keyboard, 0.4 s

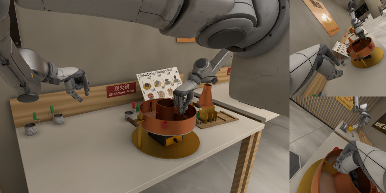R 185 382 872, -8 99 -9, -84 -11 -53, 0, tips 17 43 133, 18 55 135, 7 48 68, -11 47 60. L -220 259 710, 21 91 37, -45 42 -78, 8, tips 16 -33 134, 17 -67 136, 7 -47 80, -11 -43 71. Base. Camera 577, 1 34 94, 100 -3 0

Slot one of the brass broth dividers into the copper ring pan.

R> f2 thumb -4 -24 16 index -6 24 19 L> x1
